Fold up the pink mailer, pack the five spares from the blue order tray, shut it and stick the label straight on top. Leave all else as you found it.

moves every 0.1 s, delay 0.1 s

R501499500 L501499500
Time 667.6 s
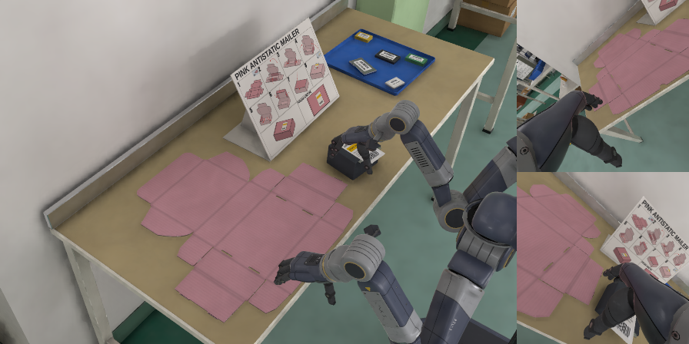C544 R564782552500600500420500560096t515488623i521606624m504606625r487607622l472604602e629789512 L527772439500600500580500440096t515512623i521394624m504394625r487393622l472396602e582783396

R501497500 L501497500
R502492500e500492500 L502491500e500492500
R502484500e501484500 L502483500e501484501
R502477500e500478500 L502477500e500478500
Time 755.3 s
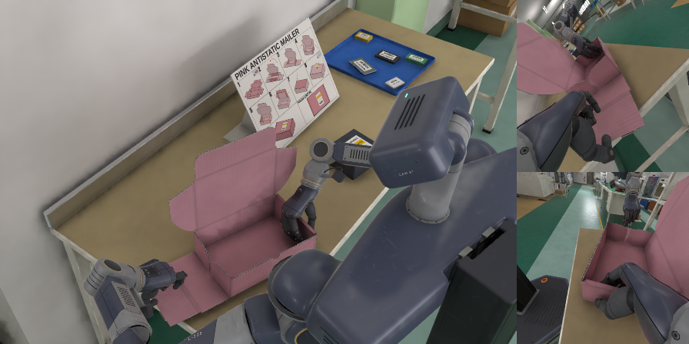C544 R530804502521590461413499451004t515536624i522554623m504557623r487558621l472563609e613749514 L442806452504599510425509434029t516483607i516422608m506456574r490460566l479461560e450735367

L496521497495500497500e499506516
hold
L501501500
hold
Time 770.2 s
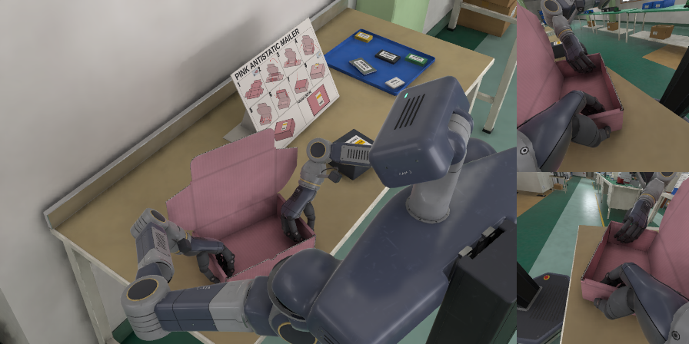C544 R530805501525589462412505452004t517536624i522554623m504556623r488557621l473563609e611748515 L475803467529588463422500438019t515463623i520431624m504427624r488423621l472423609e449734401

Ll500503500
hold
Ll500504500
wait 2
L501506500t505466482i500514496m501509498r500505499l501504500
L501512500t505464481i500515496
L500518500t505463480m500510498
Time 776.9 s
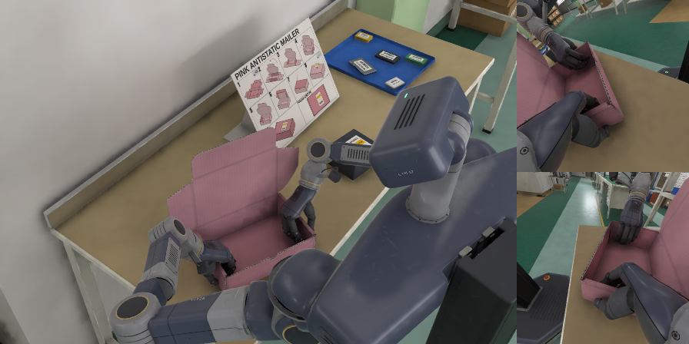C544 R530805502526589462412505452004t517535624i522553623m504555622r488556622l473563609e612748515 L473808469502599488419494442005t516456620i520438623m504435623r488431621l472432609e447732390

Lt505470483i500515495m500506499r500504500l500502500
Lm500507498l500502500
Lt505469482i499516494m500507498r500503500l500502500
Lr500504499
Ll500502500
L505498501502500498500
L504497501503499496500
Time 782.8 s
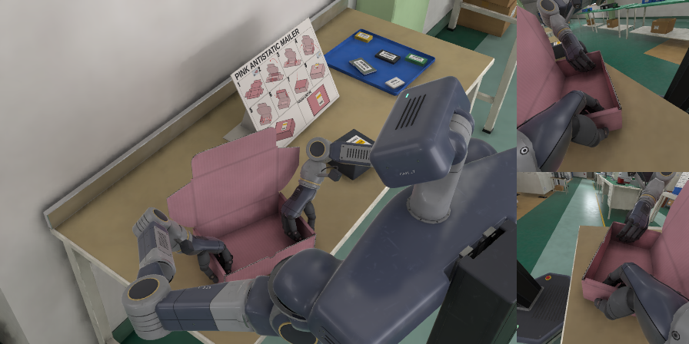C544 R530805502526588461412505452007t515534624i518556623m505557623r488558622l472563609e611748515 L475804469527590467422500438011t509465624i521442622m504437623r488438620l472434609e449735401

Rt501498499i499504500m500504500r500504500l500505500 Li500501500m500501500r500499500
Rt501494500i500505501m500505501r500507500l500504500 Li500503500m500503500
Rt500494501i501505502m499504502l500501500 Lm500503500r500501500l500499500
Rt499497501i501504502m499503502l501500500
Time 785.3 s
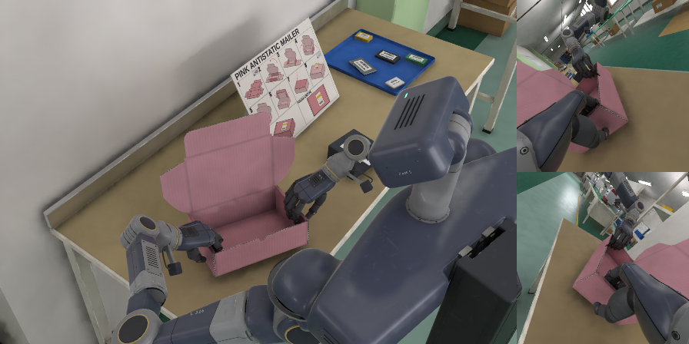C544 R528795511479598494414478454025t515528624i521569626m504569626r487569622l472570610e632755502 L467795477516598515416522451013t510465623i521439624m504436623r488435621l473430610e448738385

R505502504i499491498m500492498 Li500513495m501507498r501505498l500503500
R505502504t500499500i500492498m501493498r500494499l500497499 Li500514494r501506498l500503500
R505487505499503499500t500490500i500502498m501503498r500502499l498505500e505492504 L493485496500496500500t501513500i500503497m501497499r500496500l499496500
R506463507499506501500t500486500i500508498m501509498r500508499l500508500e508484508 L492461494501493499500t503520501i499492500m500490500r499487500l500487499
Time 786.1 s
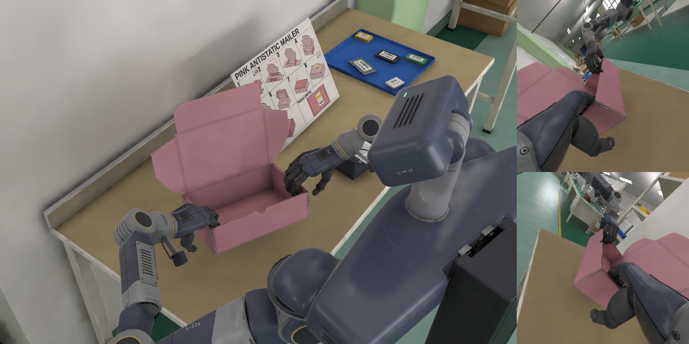C544 R529766514467594496409467474053t515514624i521581624m505585625r489590621l472593607e639748502 L466765472515594530436533430050t514486625i521422624m505418624r488414621l473405606e449729364

R509432519497526513500m499496500l500494502e518488494 L483431480512462491500i500496501m499501501l499508502e519479438
R510432523497528513500i499497501m498492500l500491502e517485495 L480431479512461491500m499507500r498513500l499511503e522468441
R513435527497528513500i498494501m498488500r495483500l500488502e516483496 L475434479512461491500m499512499r498521500l499512503e525457446
R501500500500500500500i497491501m498483499r493469501l501491502e499500501 L501499500500500500500t501505500i498503501m498513499r496519502l500509503e500500501
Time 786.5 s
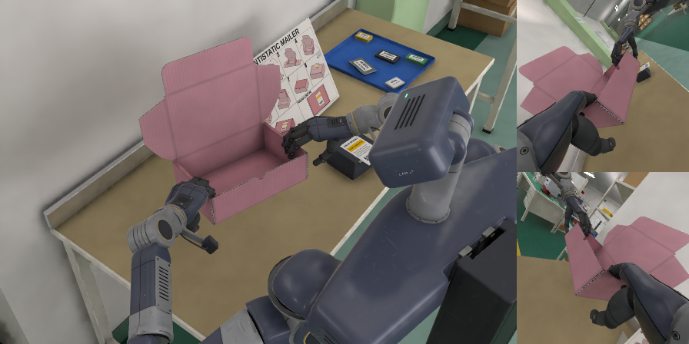C544 R526737514453588505412453497061t515514624i523587625m508593625r495606618l472583609e642739505 L467736467503588547473546416061t514486625i523413625m508407626r496393618l472415608e455712345

R502514500500497498500i496488501m496478499r491462501l500497501e498507497 L500515501498507501500i497502501m497514499r492525503l501501502e496516509
Ri498492500m497482498r494468498 L496503500i498500500m497511498r494523501e504512495
Ri500499500m498490498r497474496 Lm497506498r496521499l500496499
Ri501502500m499490498r497473496l501503499 Lr496524499
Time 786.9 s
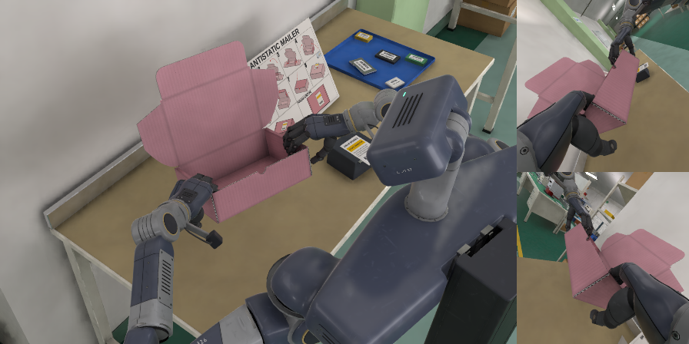C544 R525741513455589501411456492048t515514624i520576625m503578625r489588621l471579610e641741506 L469741469508590544464543417061t515491625i520414625m504416625r491405621l473415610e452715349

Ri501503500r498472495 Li500501500r496525498l500496499
Rm500492498r498471494l502505499 Li501501500m499505499r496527498l501497499
Rm500493498r498471494l502506499 Lr496528497l501496499
Rm500494498r498470493l503507499 Lr496530497l501495499
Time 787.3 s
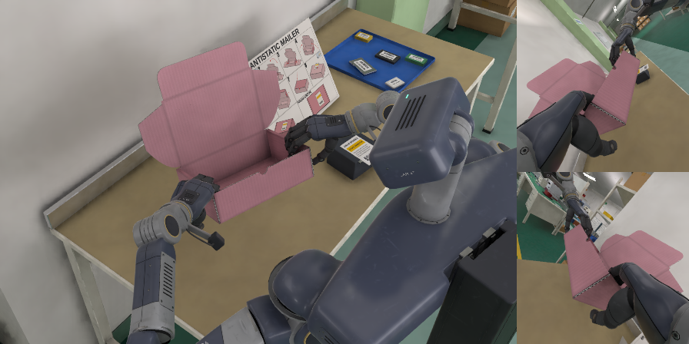C544 R525741512454589501411455492049t515514624i521579625m503577625r488586622l471578609e641741506 L470741469508589544464544418060t515491625i521415625m503416625r489406621l471415610e452716349

R507500508r498469493l503508499 Lm499504499r496531496l502495499
Rm500495498r499468492l503509499 Lr497532496l502494499
Rm500495499r499467492 Lr497533495l502493498
Rm500496499r499466491l503510498 Lm500503499r497535495l503492498
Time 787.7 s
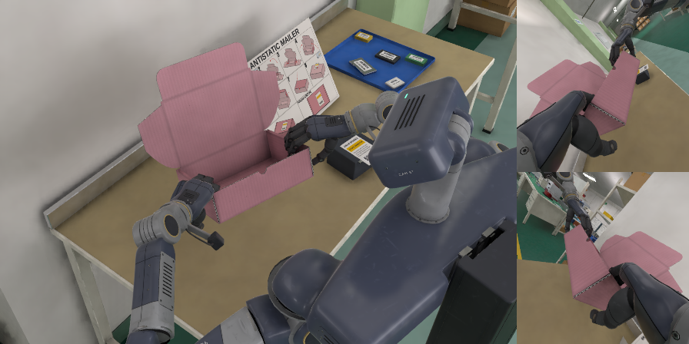C544 R526741512454589501411455492049t515514624i521579625m503577625r488586622l471578610e641741506 L470741469509589544464544418060t515491625i521415625m503416625r488407621l471416611e452716349

Rr499465491l503511498 Lr497536494l503491497
Rm501496499 Lr498537494l503490496
R507500509m501497499l503512498 L489500496i501500500m501502499r498537493
R507506508501505501500r499464491 L490505495502494500500l504489496
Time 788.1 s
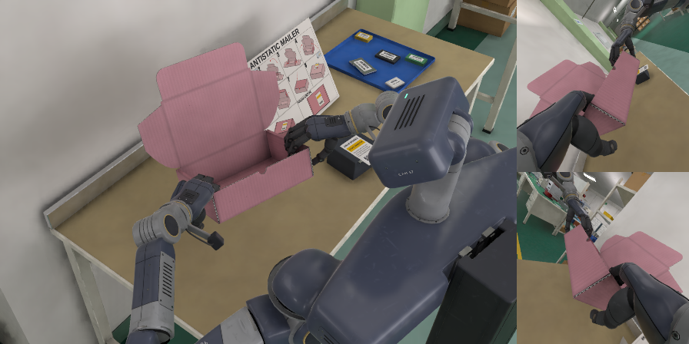C544 R525741512454589501411455492049t515514624i521579625m504577625r488587622l471578610e641741506 L470741469509589544464544418060t515491625i521415625m503417625r488407621l470417611e452716349

R508513508502505501500m500498499l503513498 L490512495503494501500m501501500l504488495
R509520508503505501500 L490520495503495502500l504487495
R509525507504505501500m500498500l503514497e509517477 L490526495504495503500m500500501l503486494
R509530507505505502500m500498500l504514497e509520472 L491530495505495503500l503486494
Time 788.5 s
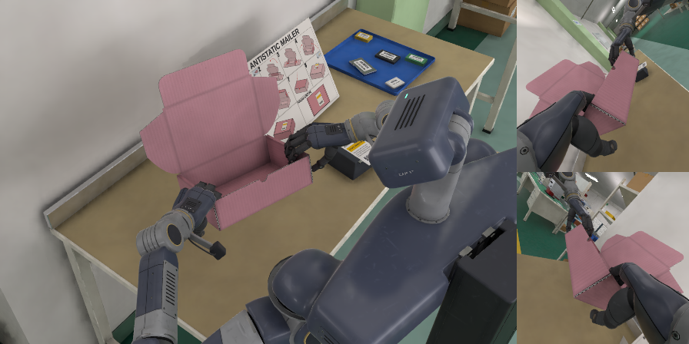C544 R526751512453588506412454489049t515514624i521579625m504578625r487587622l470579610e642747500 L470751469505588548462546420060t515491625i522415625m504416625r488407621l470417611e454723347

R509533506505505502500e508524468 L492533494505496503500i499500500l503486493
R510536506505505502500m500498500l504515496e507525465 L492536494505496504500m499500500l503485493
R510537506506505502500m500499500l505516496e506524463 L492538494505495504500r498537493l505485493
R509538505506505502500e506521463 L491539494506495504500m500499499l504485494
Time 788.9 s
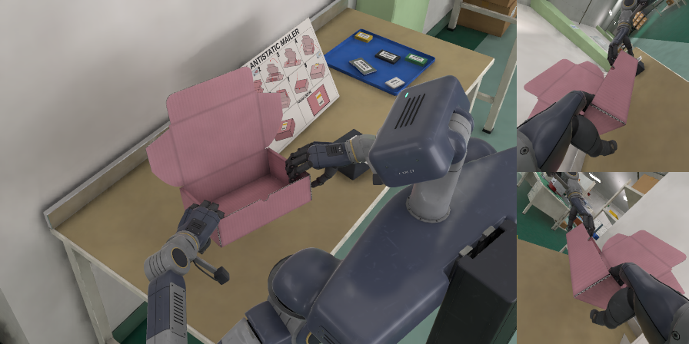C544 R527767511450586513413452485050t515514624i521579625m504579625r486588622l469579609e644757488 L471767468500585553458548423061t515491625i521415625m503416625r487407621l469415608e460736345

R509538505506505502500l505516496e505518463 L491538495506496504500l505486495
R509539506506505502500e504514465 L492538495505496504500l504483494
R509538506506505502500l505517496e508505474 L492539495505496504500l505486496
R509538505506505502500e513494486 L492538495505496504500m500500501l507486496
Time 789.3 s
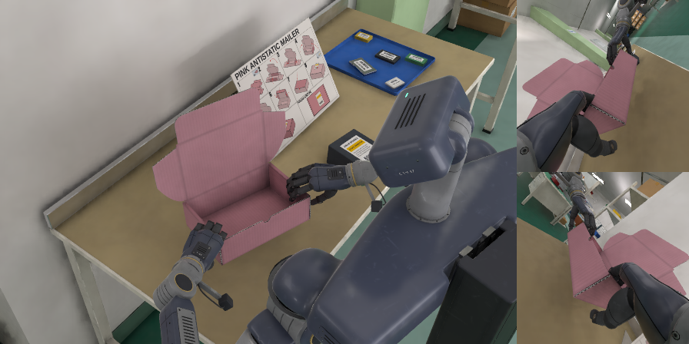C544 R528781510448583520415451482050t515514624i521579625m504579625r486588622l469579609e646762476 L471781468495581558454550426061t515491625i521415625m504415625r487407621l469414607e471751344

R510536505506504502500l506518496e513491493 L492536495504496504500l506486497
R510532506505504502500m499499499e509494494 L492532495504496503500l506483496
R509528506504504501500r501463490l505518495e505498493 L493527495504496503500l507485496
R508523506504504500500l505519495e503499493 L493521495503496502500
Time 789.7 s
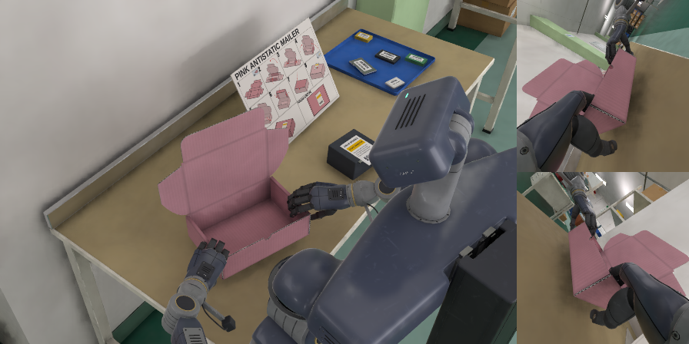C544 R529794510446580526416450479050t515514624i521579625m504579625r486588622l469579610e649760475 L471795468490578562451551429061t515491625i521415625m504415626r487407622l469415610e483762345

R508518506503504501500l504519495e502501493 L492517495502496502500i501500500l507484494
R508515506502504501500l504519495e501503490 L492515495502496501500l506484494
R507513507502504501500m500498500r502463490l503519495e499505488 L492513494502496501500
R507510507e499505489 L492510495l505483494
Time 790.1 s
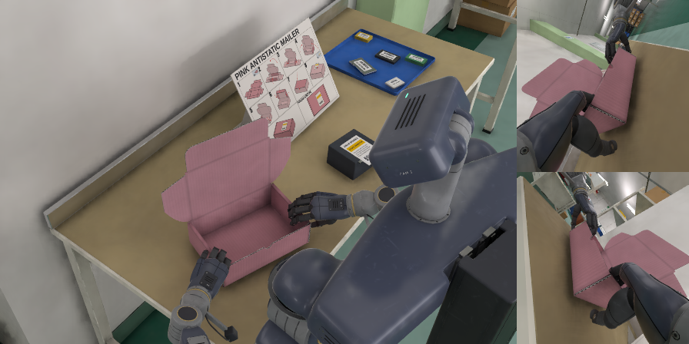C544 R529800510445578530416450477050t515514624i521579625m503580625r486588622l469579610e649761473 L471801467488576564450551430061t515491625i521415625m504415626r487407622l469416610e488766346

R507508507501504501500l502519495e500504491 L492507495502496500500
Rm500498500 L492504495l504483494
Rl501519495
Rl501519495 L491501496500497499500
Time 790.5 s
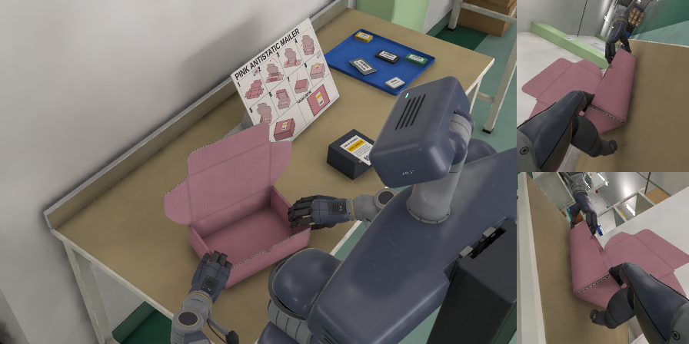C544 R529802510445577531417450477050t515514624i521579625m504580626r487588622l469580609e648762471 L471803467487575565450552431061t515491625i521415625m504415626r487407622l468416610e491768346

Rm500498499l501519495 Ll504483493
Lr499538493l503482493
hold
Ll504484494
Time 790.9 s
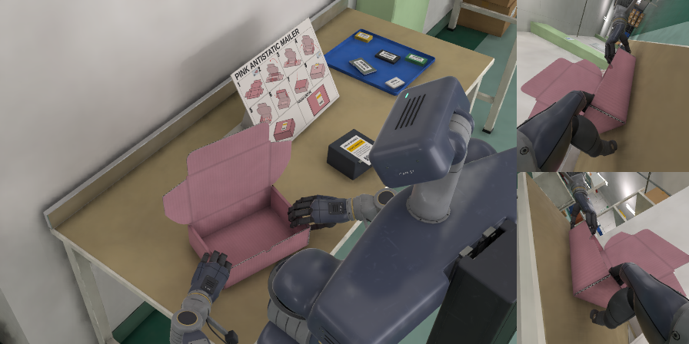C544 R529802510445577531417450477050t515514624i521579625m504580625r487588622l468580609e648762471 L471803467488575565450552431061t515491625i521415625m504415626r486407622l467414609e490768347

hold
Rm500497500
R507502506t500496500i500504500m500501500r500466492l500523493 Lt500505500i500497501m500496500r499534495l502477492
R508503506500503499500t500488500i500512500m500511500r499473495l498529491 L490502494500496500500t500513499i500487500m500487499r497527498l503473489
R509504507501503498500t500480500i500520500m500520500r498480498l495535485e505494503 L490503493500496501500t500520498i500480498m500480499r496519503l498468483
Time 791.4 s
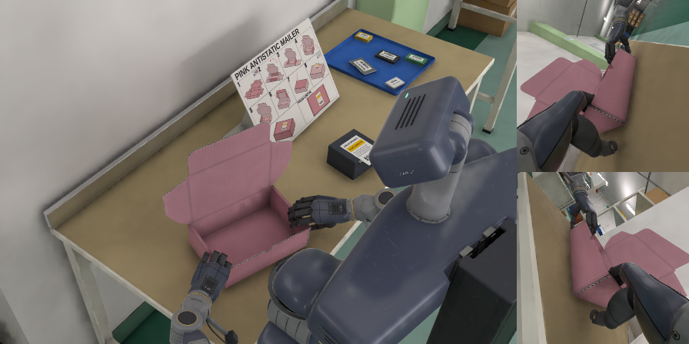C544 R530802510445578531416450477059t515510624i521584626m504584626r487592622l467584609e648762472 L471803467487575565450551430071t515495625i521409626m504410626r486404622l466411608e490767347

R509503506t500478498i500519499m500528498r497483501l496535481e506491506 L491503493500497502500t500517498i500482497m500484500r496519503l498468481
R510503509501504498500t500485498m500518499r497488502l505507496 L487504492499496502500t502517497i500489497r496514502l504498499
R509503509501504498500i500507499m500506500r497488502l507496503 L487505492t504516496i500495498r496514502l506510508
R509503508t501496499r497488502l506493505e506493503 L488505492499496500500t505515495i500499499r496512502l505512509
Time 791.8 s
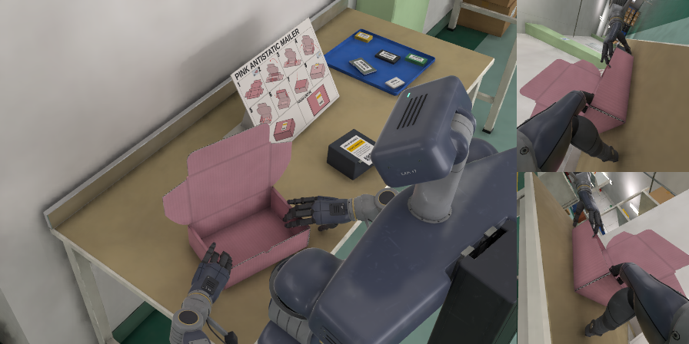C544 R531803510448579533415454475096t514490623i521604624m504609625r487596623l469611598e650757477 L471803466485576563447548430096t511506624i520390622m504394625r485403624l470388597e489766346

R509503508500504499500t502496499r496490502l503494504e506493503 L488506492499496500500t507514495i501502500r496511502l502507505
R510503508500504498500m500499500r496491502l501497502e505493502 L488506492500496500500t508513496i501504502r496511501l501502501
R510503508500503498500t503496499r496491502e504496498 L488505492500495500500t508511496i501507503r496511501l501502501
R509504508501503499500i500498501r496490502e504498495 L487506492500496500500t510509497i500508503r497510501l501501501
